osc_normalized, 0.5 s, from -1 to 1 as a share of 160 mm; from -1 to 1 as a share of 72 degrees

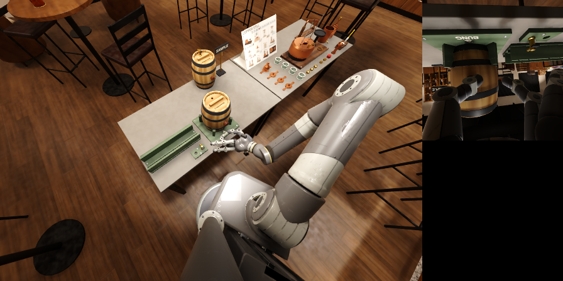R 388 287 141, 23 87 -43, -94 31 13, 40, tips 0 -33 176, 30 121 161, 0 31 178, -30 124 158. Base. Camera -6 185 917, 37 20 -91, 47 -88 0

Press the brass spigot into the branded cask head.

[-0.301, 0.244, -0.047, -0.388, 0.123, 0.012, 0.69, 0.000, 0.045, -0.011, 0.000, 0.000, 0.000, 0.000, -0.066, -0.018, 0.000, -0.007, 0.008, 0.000, 0.000, 0.000]
